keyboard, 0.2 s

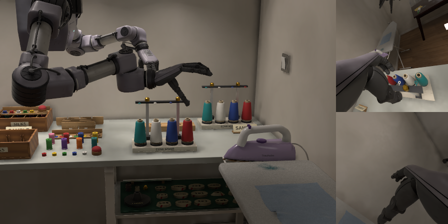R 95 285 1340, 82 57 -10, 57 -81 11, 96, tips 15 -12 123, 26 105 124, 5 106 125, -16 106 122, -40 102 103. L -98 379 1976, 0 100 0, -59 0 81, 60, tips 15 -9 124, 24 -84 125, 5 -85 125, -11 -40 66, -27 -38 59. Base. Camera 704, 0 26 96, 100 -1 0

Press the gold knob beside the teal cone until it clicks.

L> f4
